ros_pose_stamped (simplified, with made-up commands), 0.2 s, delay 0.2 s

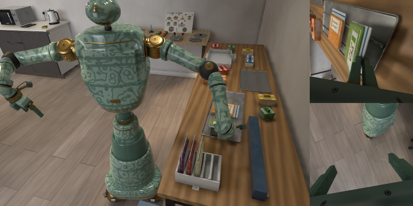R 295 -397 1094, -31 15 -94, 42 91 0, 110. L 271 589 948, -74 19 -65, 63 -16 -76, 5. Base. Camera 1145 309 1702, -83 -7 -55, -5 100 -6
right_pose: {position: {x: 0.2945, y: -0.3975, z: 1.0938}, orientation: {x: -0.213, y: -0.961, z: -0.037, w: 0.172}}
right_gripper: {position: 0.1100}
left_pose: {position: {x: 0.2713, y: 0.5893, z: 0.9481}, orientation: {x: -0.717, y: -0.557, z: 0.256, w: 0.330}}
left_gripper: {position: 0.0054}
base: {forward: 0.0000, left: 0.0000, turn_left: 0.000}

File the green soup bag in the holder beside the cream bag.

right_pose: {position: {x: 0.2941, y: -0.3972, z: 1.0941}, orientation: {x: -0.213, y: -0.961, z: -0.037, w: 0.171}}
left_pose: {position: {x: 0.2199, y: 0.6031, z: 1.0091}, orientation: {x: -0.747, y: -0.582, z: 0.200, w: 0.251}}
left_gripper: {position: 0.0002}
base: {forward: 0.0001, left: 0.0000, turn_left: 0.000}
